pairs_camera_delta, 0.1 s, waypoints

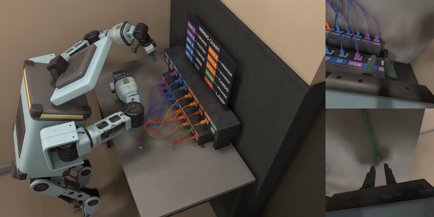R -256 -90 1879, -13 39 91, -94 24 -24, 25. L -54 -300 1847, 31 55 78, -38 -68 63, 25. Base. Camera 1388, 1 -68 -74

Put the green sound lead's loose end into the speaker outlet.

R: position x=+1 y=-1 z=-1 rotation rx=-0.3 ry=-0.1 rz=+0.4 | L: position x=+0 y=+1 z=+0 | base forward=+0 left=+0 turn_left=+0.0
